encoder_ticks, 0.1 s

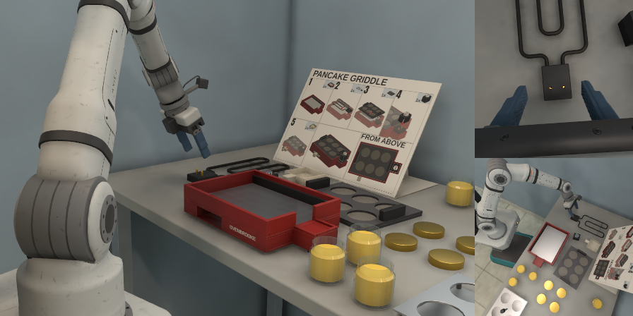R joints -32 30 95 -30 39 67, 632 267 84, 43 -11 -89, -25 -97 0, 70. Torso joints 353. Base. Camera -349 -590 414, 78 58 -26, 60 -80 2
1689,2394,3131,1702,2495,2812,70,353,0,0,2048

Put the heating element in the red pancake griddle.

1690,2399,3133,1698,2489,2817,70,353,0,0,2048
